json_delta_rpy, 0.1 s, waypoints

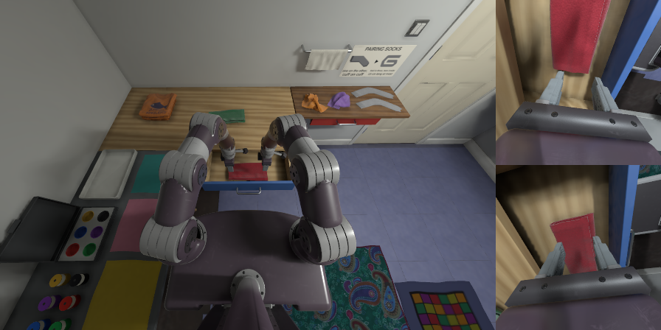R 498 -99 813, 4 0 -100, -100 0 -4, 54. L 494 98 811, 3 0 -100, -100 -1 -3, 54. Base. Head 0 60. Camera 11 0 1662, 50 0 -87, 0 -100 0

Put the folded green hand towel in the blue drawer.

{"right": {"position": {"x": 9.9, "y": 0.0, "z": 26.6}, "rotation": {"roll": 0.0, "pitch": -0.1, "yaw": -0.4}, "grip": 0.54}, "left": {"position": {"x": 1.9, "y": 0.0, "z": 25.6}, "rotation": {"roll": 0.0, "pitch": -0.1, "yaw": -0.4}, "grip": 0.54}, "base": {"forward": -0.8, "left": 0.3, "turn_left": 0.0}}
